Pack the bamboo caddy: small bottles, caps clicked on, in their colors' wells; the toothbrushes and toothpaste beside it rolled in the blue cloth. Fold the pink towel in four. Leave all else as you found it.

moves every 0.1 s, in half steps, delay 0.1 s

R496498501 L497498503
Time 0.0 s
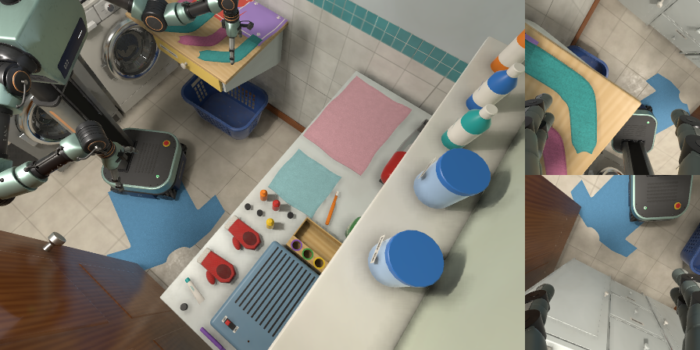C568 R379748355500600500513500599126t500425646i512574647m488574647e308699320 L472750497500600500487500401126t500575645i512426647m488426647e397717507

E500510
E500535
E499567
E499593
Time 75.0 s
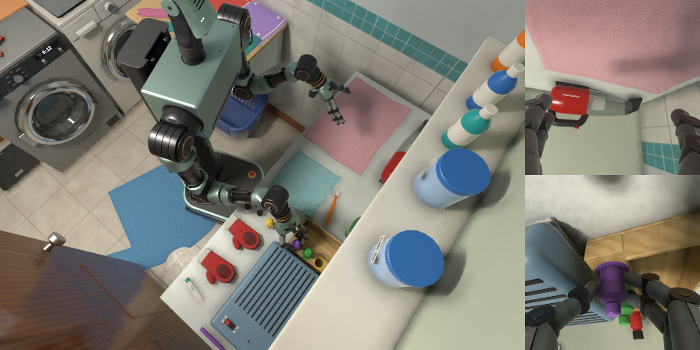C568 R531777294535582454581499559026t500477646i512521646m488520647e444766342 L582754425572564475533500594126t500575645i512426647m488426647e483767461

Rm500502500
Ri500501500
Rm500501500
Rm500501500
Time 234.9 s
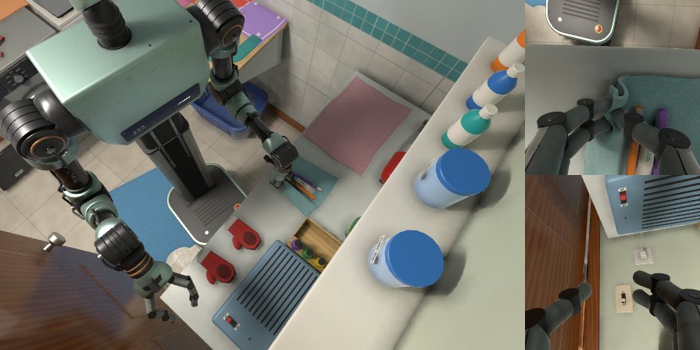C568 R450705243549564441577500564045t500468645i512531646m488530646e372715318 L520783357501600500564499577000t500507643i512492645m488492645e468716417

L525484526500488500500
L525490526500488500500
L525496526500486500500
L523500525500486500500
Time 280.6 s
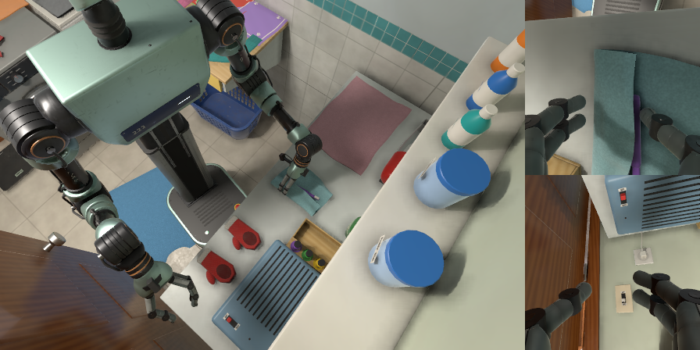C568 R450705243549564441577500564045t500468645i512531646m488530646e372715318 L527784352477594474560534573060t500539645i512463647m488462647e489713426

L520496501
L524498497
L530498489
L535498483
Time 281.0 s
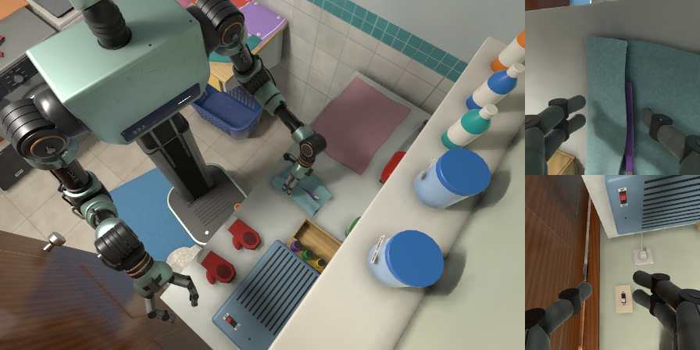C568 R450705243549564441577500564045t500468645i512531646m488530646e372715318 L532784352478594474560534573060t500539645i512463647m488462647e492712426

L535498480
L531498479
L521498478
L510500479
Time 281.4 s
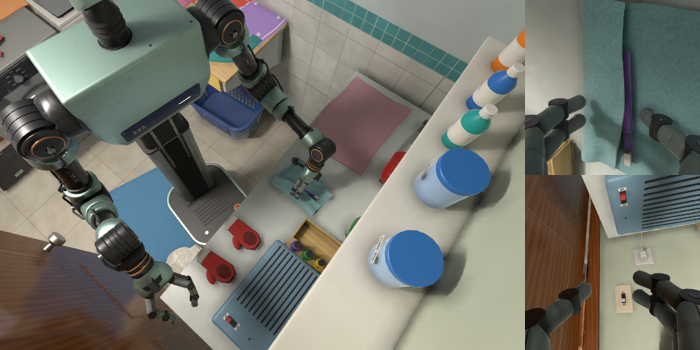C568 R450705243549564441577500564045t500468645i512531646m488530646e372715318 L540784347478594474560534572060t500539645i512463647m488462647e498712419

L497500479
L487498481
L484496484
L486498486
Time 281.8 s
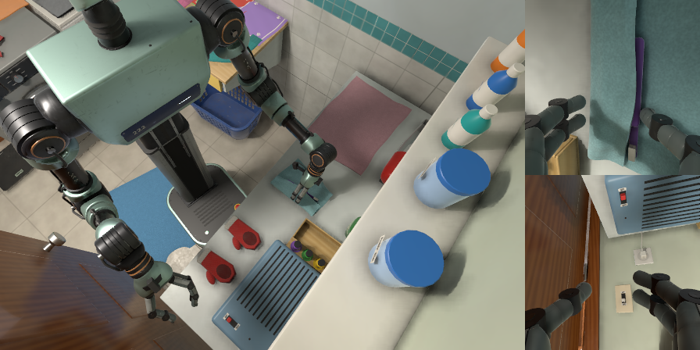C568 R450705243549564441577500564045t500468645i512531646m488530646e372715318 L539784343479594474560534573060t500539645i512463647m488462647e498713414

hold
hold
L499498502
hold
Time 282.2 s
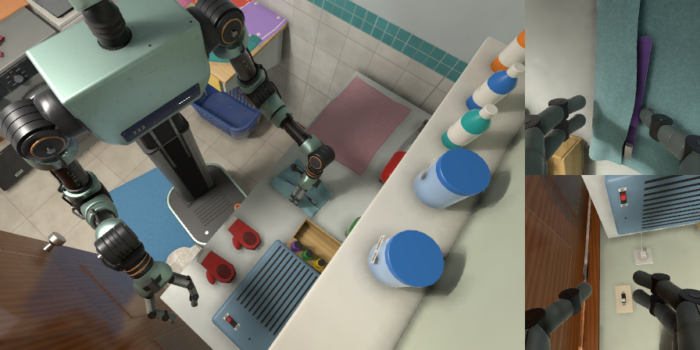C568 R450705243549564441577500564045t500468645i512531646m488530646e372715318 L538784341479594474560534573060t500539645i512463647m488462647e497713413

Lt500502500i500497500m500498500
L504492508502496501500
L510484516504490501500m500497500
L516478524507480501500t500503500i500496500m500496500
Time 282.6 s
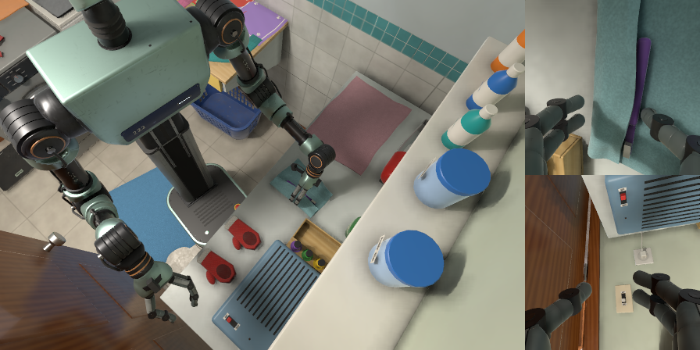C568 R450705243549564441577500564045t500468645i512531646m488530646e372715318 L539783342479594474558533574063t500541645i512461647m488461647e497713413

L517474527510472501500i500498500m500497500
L517474530512470502500t500506500i500494500m500494500
L515472531513466500500t500502500i500498500m500498500
L515474528513464500500t500507500i500493500m500493500
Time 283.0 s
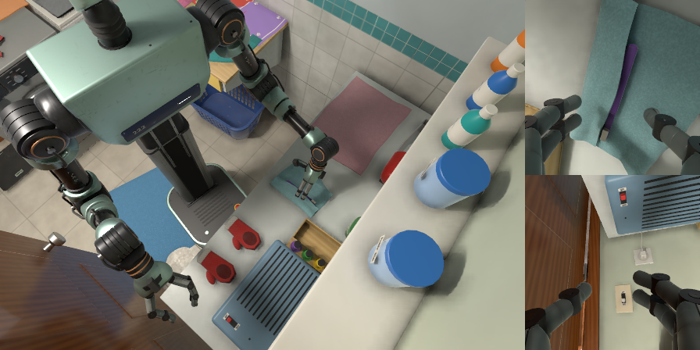C568 R450705243549564441577500564045t500468645i512531646m488530646e372715318 L543778348483596478541528587071t500545645i512457647m488457647e499712419

L512478526513466500500t500502500i500498500m500498500
L512482526514466502500t500508500i500492500m500492500
L511486525514466502500t500502500i500498500m500498500
L512492523511466499500t500508500i500492500m500492500
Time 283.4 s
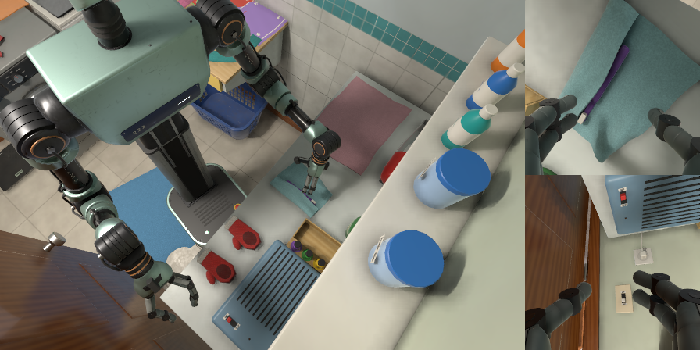C568 R450705243549564441577500564045t500468645i512531646m488530646e372715318 L546774354488598484517518597081t500550645i512452647m488451647e501710423

L512496523510464498500t500501500i500498500m500498500
L513498522508462499500t500507500i500492500m500493500
L512500520507464498500t500501500i500499500m500499500
L510500522508464496500t500508500i500493500m500493500
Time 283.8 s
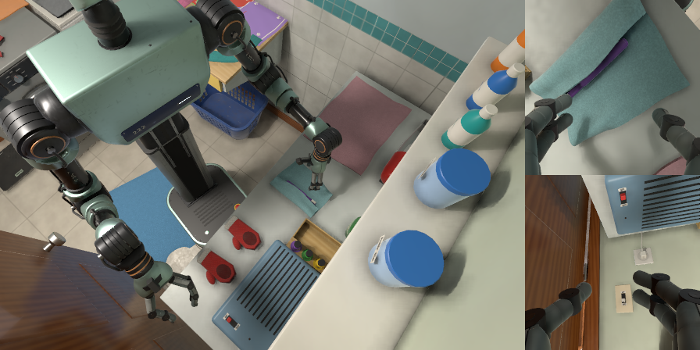C568 R450705243549564441577500564045t500468645i512531646m488530646e372715318 L549774358492599488490511599092t500555645i512446647m488446647e502709425

L510500522508464496500t500501500i500499500m500499500
L510502519507464498500t500508500i500492500m500492500
L510506519507464498500t500501500i500499500m500499500
L510508519508464499500t500508500i500492500m500492500
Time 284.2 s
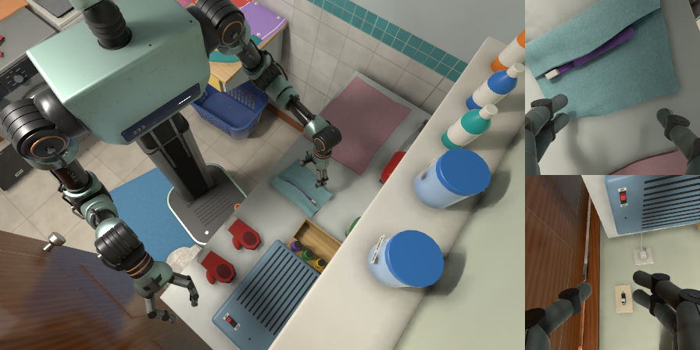C568 R450705243549564441577500564045t500468645i512531646m488530646e372715318 L552774363497600492463506593102t500560646i512441647m488441647e502709427

L510508516507464498500t500501500i500499500m500498500
L508510512507468498500t500507500i500493500m500493500
L505512512507472498500t500501500i500498499m500498499
L505510509505476497500t500505500i500495499m500495499
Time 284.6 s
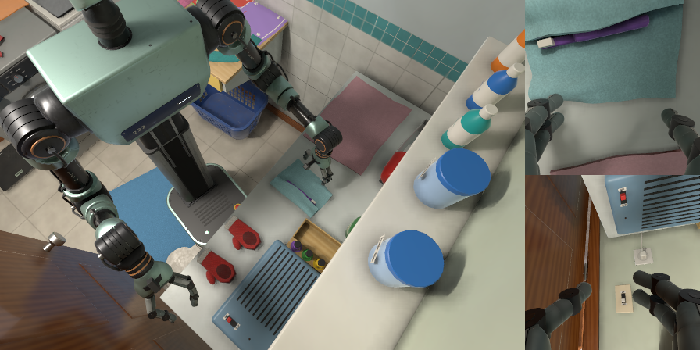C568 R450705243549564441577500564045t500468645i512531646m488530646e372715318 L554777366499600497441502581112t500565646i512436647m488436647e502709427

L504506508504482498500
L500504506i500497500m500497500
L499500502
hold
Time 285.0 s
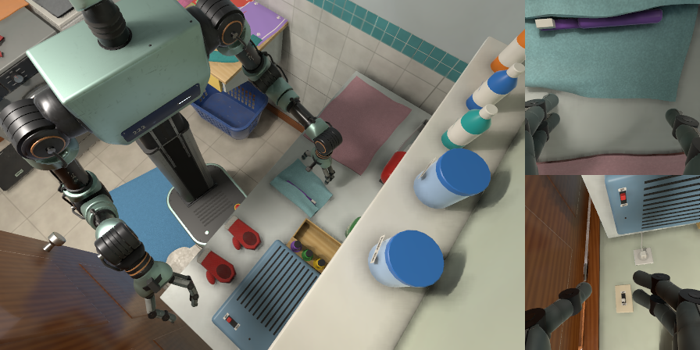C568 R450705243549564441577500564045t500468645i512531646m488530646e372715318 L555779367500600500433500574119t500569646i512432646m488432646e502709426

hold
L498506499500498500500
L500516497500496500500
L501524496501494498500
L500528494500494500500
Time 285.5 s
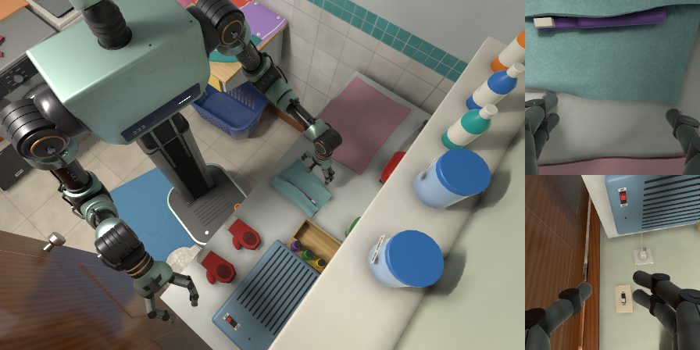C568 R450705243549564441577500564045t500468645i512531646m488530646e372715318 L555780367500600500432500573120t500569646i512432647m488432647e502710425

L500522494500496500500
L500514497
L497506500498498499500
L497500500
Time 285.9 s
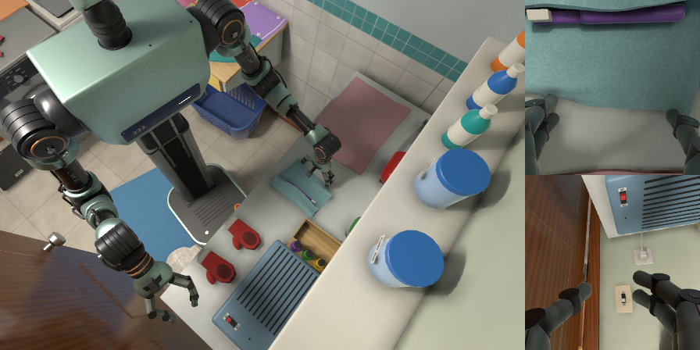C568 R450705243549564441577500564045t500468645i512531646m488530646e372715318 L555786366500600500430500571120t500569646i512432647m488432647e501711421

hold
hold
hold
L499502502
L499506502
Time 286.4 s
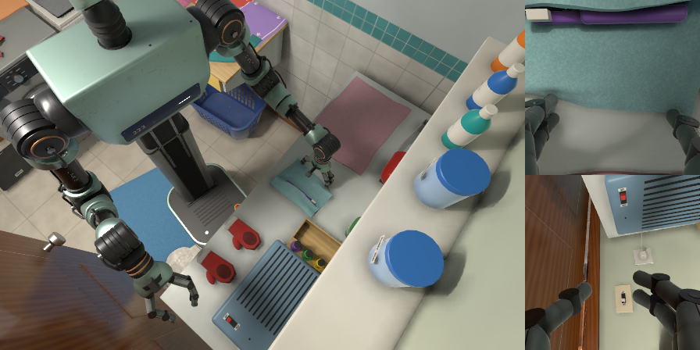C568 R450705243549564441577500564045t500468645i512531646m488530646e372715318 L555786365500600500429501571120t500569646i512432647m488432647e501711421

L499508502
L499508502502500501500
L499508502
L499506502
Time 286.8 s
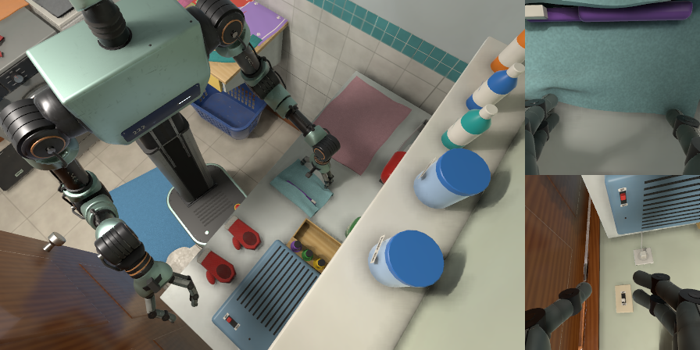C568 R450705243549564441577500564045t500468645i512531646m488530646e372715318 L555788366500600500429500570120t500569646i512432647m488432647e501711420

L499504502
L499498502
hold
hold
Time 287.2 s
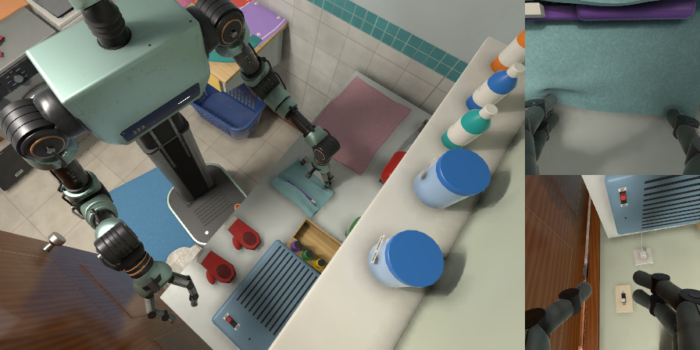C568 R450705243549564441577500564045t500468645i512531646m488530646e372715318 L555788365500600500429500570120t500569646i512432647m488432647e501711420

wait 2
Li500501500
L497500500
L494500498
L492500494
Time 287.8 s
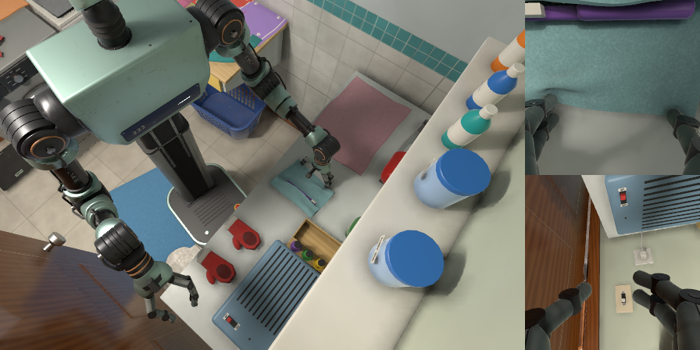C568 R450705243549564441577500564045t500468645i512531646m488530646e372715318 L555788365500600500429500571120t500569646i512432646m488432647e501711420

L491500492500498500500
L488500490500496500500
L486500488500496500500
L488500487500496500500
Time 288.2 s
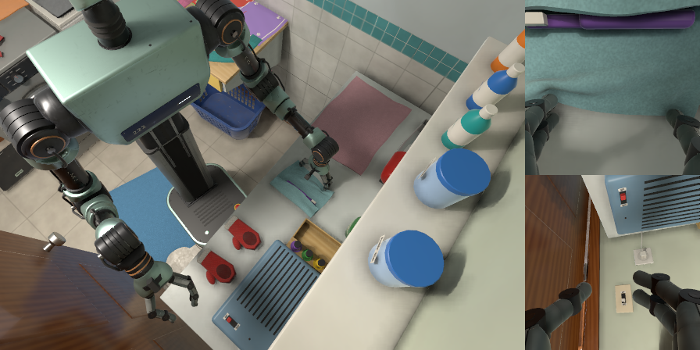C568 R450705243549564441577500564045t500468645i512531646m488530646e372715318 L554788364500600500428500569120t500569646i512432646m488432647e499712419

L488500487500496500500
L488500487500496500500
L488500487500496500500
L488500487500496500500
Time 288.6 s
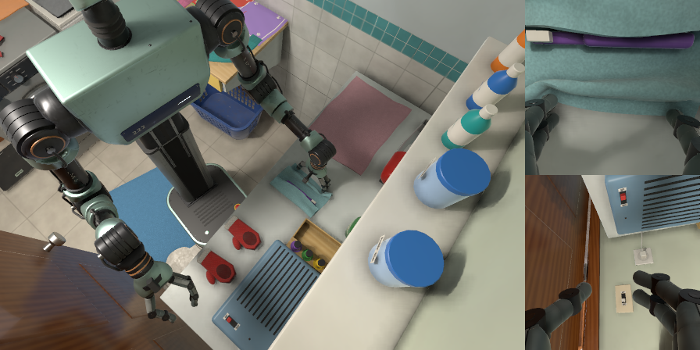C568 R450705243549564441577500564045t500468645i512531646m488530646e372715318 L551788361500600500426500567120t500569646i512432646m488432647e497712417

L486500488500496500500i500501501
L486500488500496500500
L486502488500496500500
L489500488
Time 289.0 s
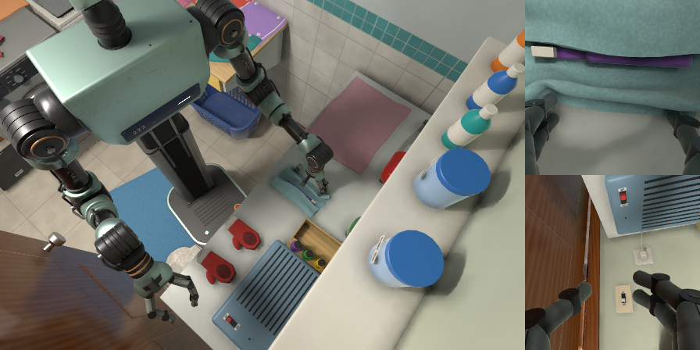C568 R450705243549564441577500564045t500468645i512531646m488530646e372715318 L549788358500600500424500565120t500569646i512431647m488432647e495713415

L489500488500498500500
L491500489502496501500i500502500
L492500494
L493502496500498500500
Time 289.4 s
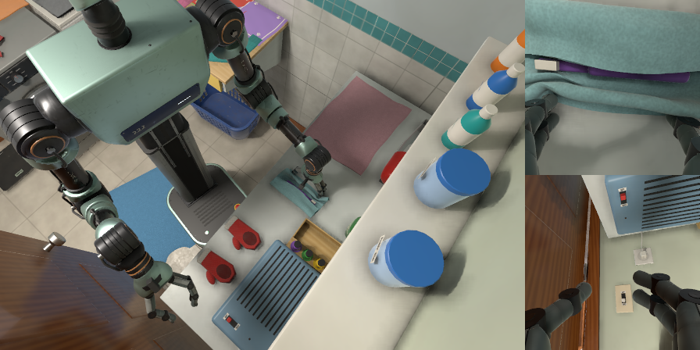C568 R450705243549564441577500564045t500468645i512531646m488530646e372715318 L547788355500600500422500563120t500569646i512432647m488432647e494714412

hold
hold
L497500500
L497500497
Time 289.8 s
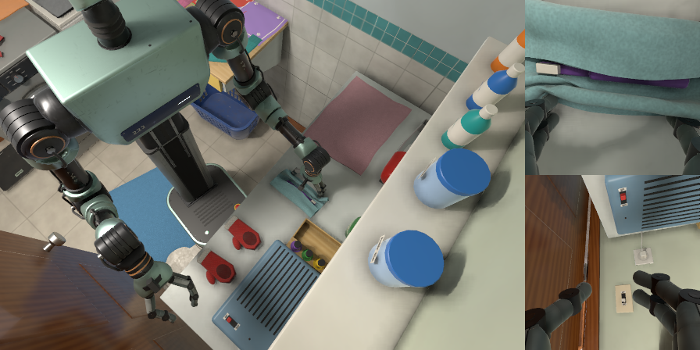C568 R450705243549564441577500564045t500468645i512531646m488530646e372715318 L546788355500600500422500562120t500569646i512432646m488432647e493714412

L494500495502498501500
L492500494502496501500
L492500494500496500500i500501501
L492500494500496500500
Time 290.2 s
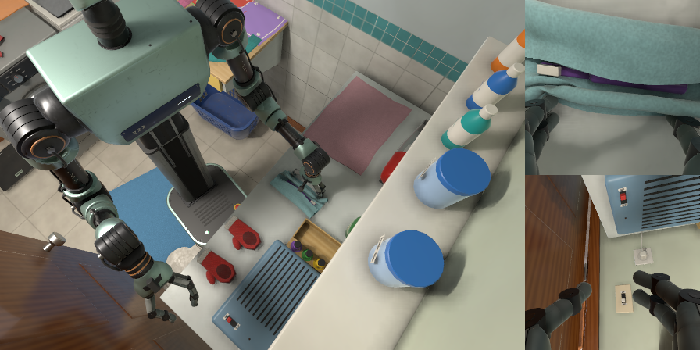C568 R450705243549564441577500564045t500468645i512531646m488530646e372715318 L546788353500600500421500561120t500569646i512432646m488432647e493714411

L494498495500494500500
L494494495502494501500
L494492495502496501500
L495490496500498500500t500500499
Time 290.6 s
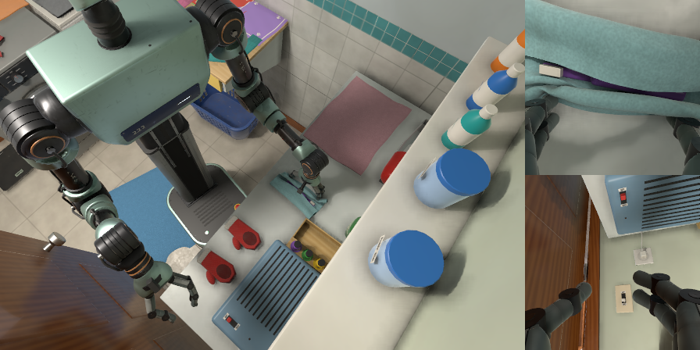C568 R450705243549564441577500564045t500468645i512531646m488530646e372715318 L544788352500600501418500558120t500569646i512432647m488432647e492715410

L495486496
L494486495t500501500i500500499
L494486495t500500501i500499499
L492486494
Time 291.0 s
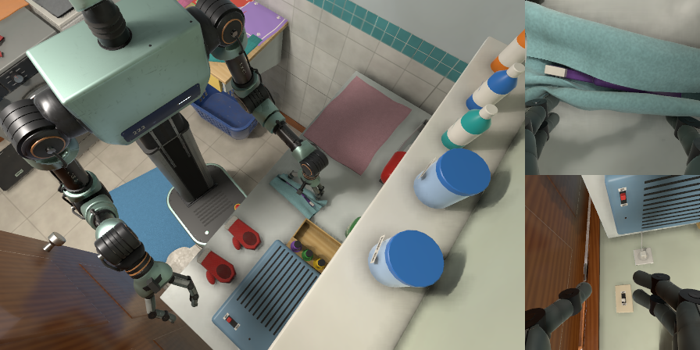C568 R450705243549564441577500564045t500468645i512531646m488530646e372715318 L543786351500600501418499557119t500569645i512433647m488432647e491715409

L489488491i500499500
L488492490
L488494487499498502500
L488496487
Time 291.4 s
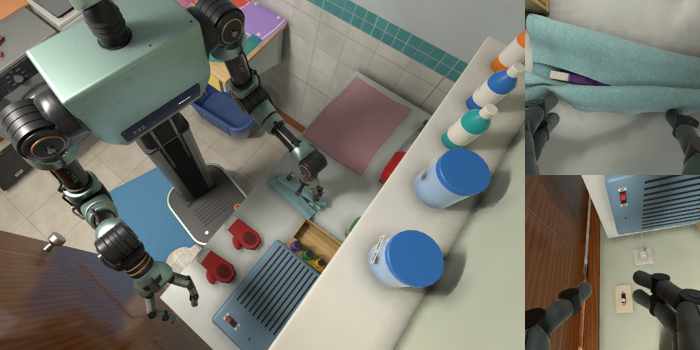C568 R450705243549564441577500564045t500468645i512531646m488530646e372715318 L542784349500600501418499557120t500569646i512432647m488432647e490715408

L489498488500498500500t500500499
L491498492
L492498494
hold
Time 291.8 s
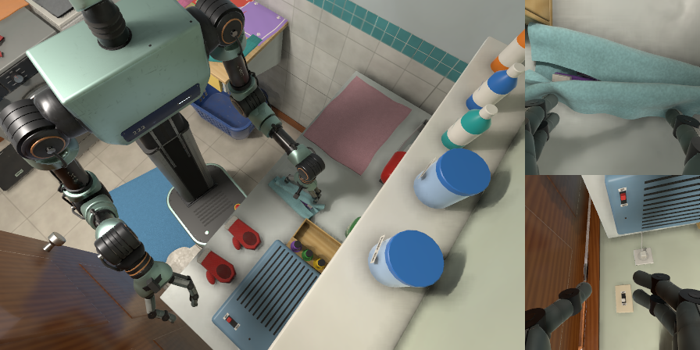C568 R450705243549564441577500564045t500468645i512531646m488530646e372715318 L540783346499600500417499556119t500569645i512432647m488432647e488715406

hold
hold
hold
hold
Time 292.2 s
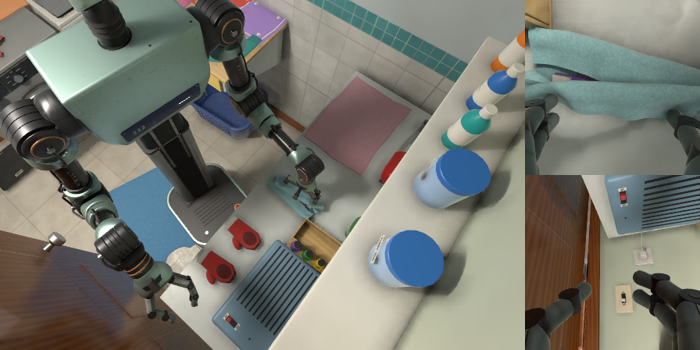C568 R450705243549564441577500564045t500468645i512531646m488530646e372715318 L539783346499600500417499556120t500569645i512432647m488432647e488715405

hold
hold
L496498499i500501500m500501500
L493498496t500499500
L488498493498498499500t500493502i500505501m500505501
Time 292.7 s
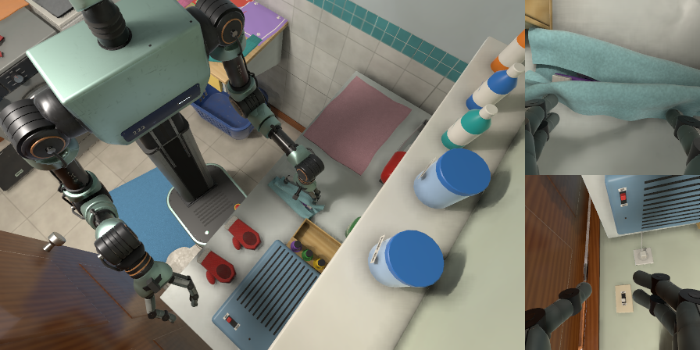C568 R450705243549564441577500564045t500468645i512531646m488530646e372715318 L539783345499600500417499556119t500569645i512432647m488432647e488715405

L485498490t500485503i500511502m500511502
L482498490t500476503i500518503m500518503
L482498490t500473502i500521503m500520503
L485498490t500478500i500517501m500517501
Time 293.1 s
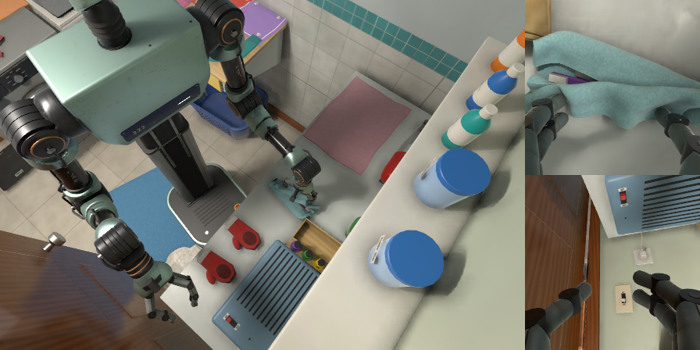C568 R450705243549564441577500564045t500468645i512531646m488530646e372715318 L536783343500600500417500555091t500552648i512444649m488445649e485716404

L485498490t500487499
L485500490t500497498i500504498m500504498
L485500490500500497500t500502498m500500498
L485500493t500507499i500497499m500495499
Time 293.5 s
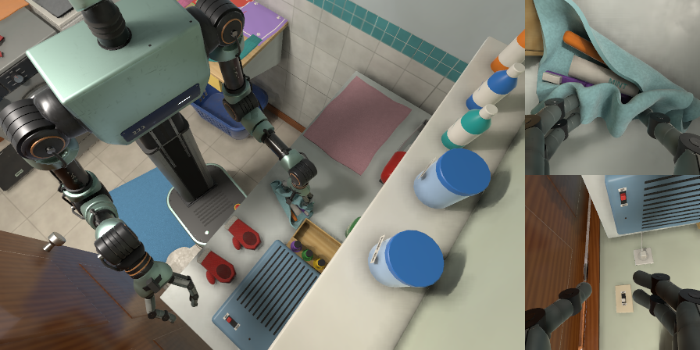C568 R450705243549564441577500564045t500468645i512531646m488530646e372715318 L533783341500600500417500555063t500538647i512456649m488458649e482716402

L487500494t500506499i500499499m500497499
L485500493t500515499i500490499m500489499
L485500493501500498500t500508499i500497499m500496499
L485500493t500516499i500489499m500490499
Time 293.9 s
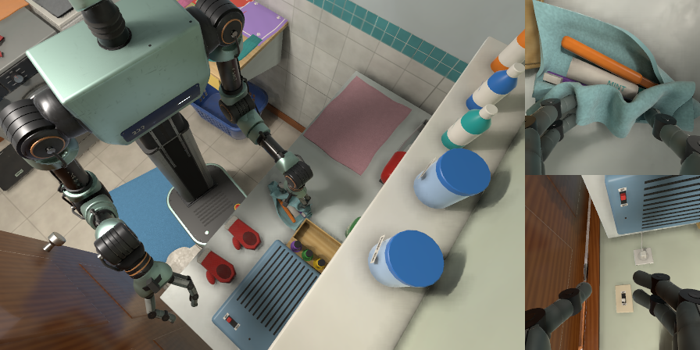C568 R450705243549564441577500564045t500468645i512531646m488530646e372715318 L530783339501600500417501555079t500548646i512451647m488452648e479716400

L482500490t500509499i500494499m500496499
L481500489500500497500t500510499i500492499m500496500
L479500488500500494500t500504499i500497499m500500499
L478500486501500493500t500501499
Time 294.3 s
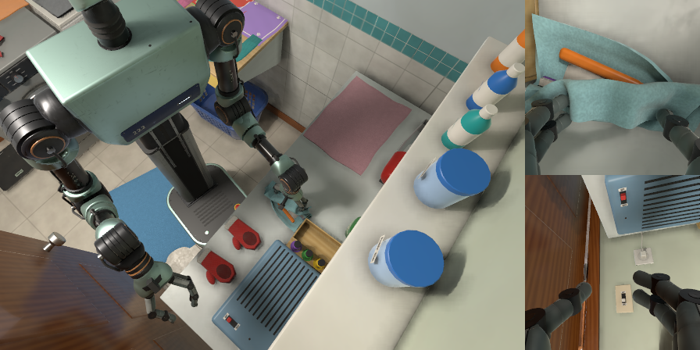C568 R450705243549564441577500564045t500468645i512531646m488530646e372715318 L526784336503600501417502555097t500559645i512443646m488446647e475716398

L479500485t500497500i500502500m500501500
L482500487501500496500t500495501
L488502490t500491501i500505501m500504501
L494502495t500488501i500508501m500508500
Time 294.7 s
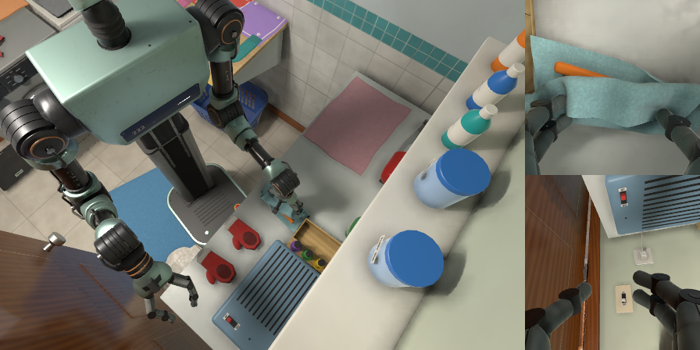C568 R450705243549564441577500564045t500468645i512531646m488530646e372715318 L522784333507600501417505555094t500556645i512444646m488447647e469715394

Lt500484500i500511501m500511500
L499498502t500487500i500510501m500509500
Lt500493500i500506500m500505500
Lt500498500
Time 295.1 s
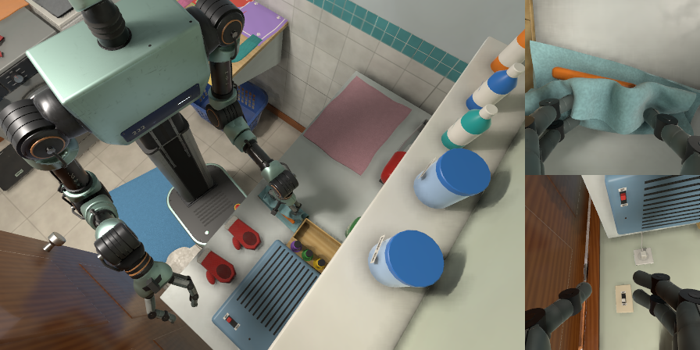C568 R450705243549564441577500564045t500468645i512531646m488530646e372715318 L522784333507600501417505555070t500542646i512453647m488457647e469715393

hold
Lt500497500i500504500m500503500
Lt500498500
L503500503t500501500i500501500m500499500
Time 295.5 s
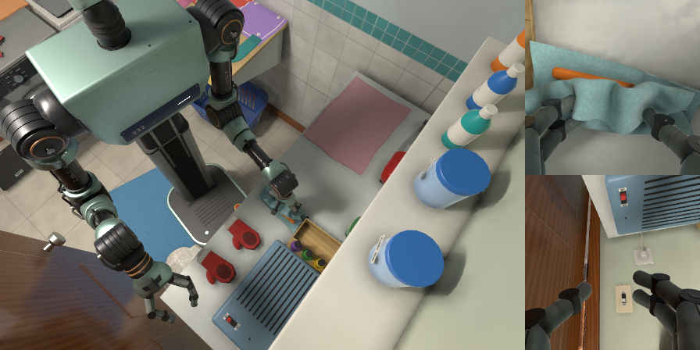C568 R450705243549564441577500564045t500468645i512531646m488530646e372715318 L522784333507600501417505555068t500542646i512455647m488459647e468715393

L504500501t500502500
L506500500t500512500i500491500m500487500
L506500500t500505500i500499500m500496500
L506500500t500512500i500490500m500490500
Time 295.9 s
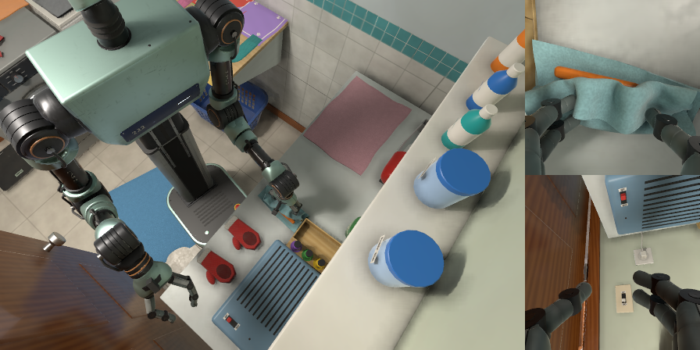C568 R450705243549564441577500564045t500468645i512531646m488530646e372715318 L523784332507600501417505555078t500548646i512452647m488453647e469715393

L506498500t500506499i500496499m500497499
L506498500t500515499i500488500m500488500
L506498500t500507500i500498500m500497500
L507496501t500508500i500491500m500490500
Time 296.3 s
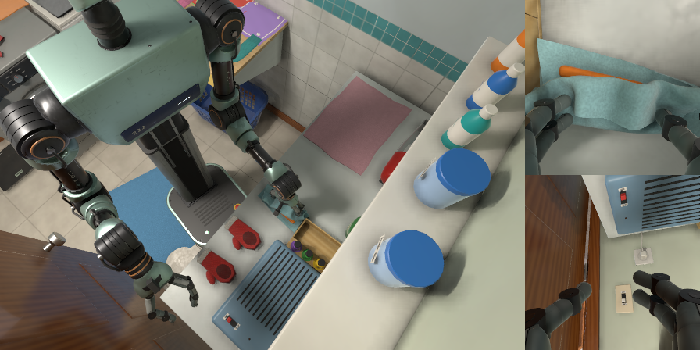C568 R450705243549564441577500564045t500468645i512531646m488530646e372715318 L524784332507600501417505555097t500559645i512444647m488445647e471715393

L507494501t500500501i500499499m500498499
L506484502499506502500t500506500i500490500m500490500
L505472507499514504500t500499500i500497500m500498500
L505464509498522506500t500504500i500493500m500494500
